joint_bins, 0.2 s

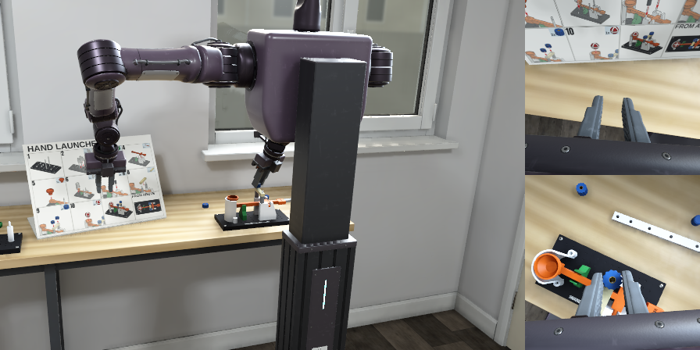R joints 83 26 -119 114 -44 -38 -44, 403 -18 136, 36 21 -91, 50 -87 0, 23. L joints 80 110 -111 115 -38 -11 -88, 341 499 172, 37 3 -93, 7 -100 0, 23. Torso joints 829. Base. Camera -1234 597 709, 89 -34 -30, -34 -94 5

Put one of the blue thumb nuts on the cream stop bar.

128 128 128 128 128 128 128 76 128 128 128 128 128 128 128 53 128 128 128 128
